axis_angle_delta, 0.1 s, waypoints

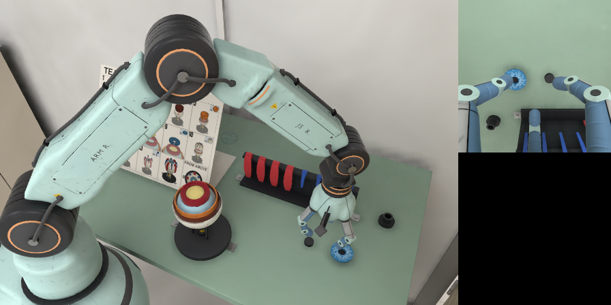R 303 -439 898, -1 1 -100, 50 87 0, 63, tips 0 -43 147, 32 19 146, -33 19 146. Base. Camera -224 -506 1646, 62 36 -70, 45 -89 -6

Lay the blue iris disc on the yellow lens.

position: 1.2 -4.0 -3.3; rotation: -0.67 -0.74 -0.11 1.1; gripper: 6.4; thumb: 0.0 0.3 0.0; index: 0.2 0.1 0.1; middle: -0.3 0.1 0.1
base: 0.0 0.1 0.0
